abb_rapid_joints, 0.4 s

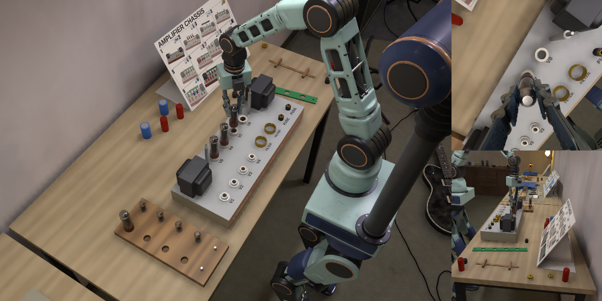R joints 9 23 -3 112 2 46 30, 466 -85 1008, 0 0 -100, -67 -74 0, 28. Torso joints 415. Base. Camera -18 771 2040, 32 -53 -79, -86 -51 0
MoveAbsJ [8.8,22.6,-2.7,111.7,1.5,45.8,30.1], vmax, fine, tool0;
g_MoveTo 27.5;
Set_torso [414.6];
Set_base [0.0,0.0,0.0];

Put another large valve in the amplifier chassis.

MoveAbsJ [8.8,23.1,-2.7,112.1,1.6,44.9,30.1], vmax, fine, tool0;
g_MoveTo 19.5;
Set_base [-0.1,0.0,0.0];
